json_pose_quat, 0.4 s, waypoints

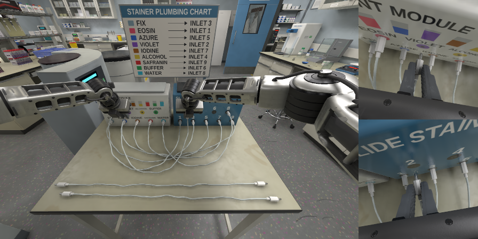R 624 -42 108, 50 1 -86, 1 -100 -1, 12. L 622 267 108, 50 0 -87, 0 -100 0, 12. Base. Head 0 37. Camera 127 0 461, 80 0 -60, 0 -100 0
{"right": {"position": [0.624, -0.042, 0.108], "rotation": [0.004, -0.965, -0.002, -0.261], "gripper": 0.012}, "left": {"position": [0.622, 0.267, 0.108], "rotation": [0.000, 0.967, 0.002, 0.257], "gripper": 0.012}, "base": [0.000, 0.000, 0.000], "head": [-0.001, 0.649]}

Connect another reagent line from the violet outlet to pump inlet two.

{"right": {"position": [0.641, -0.042, 0.108], "rotation": [0.005, -0.965, -0.002, -0.262], "gripper": 0.000}, "left": {"position": [0.640, 0.267, 0.107], "gripper": 0.000}, "head": [0.000, 0.649]}
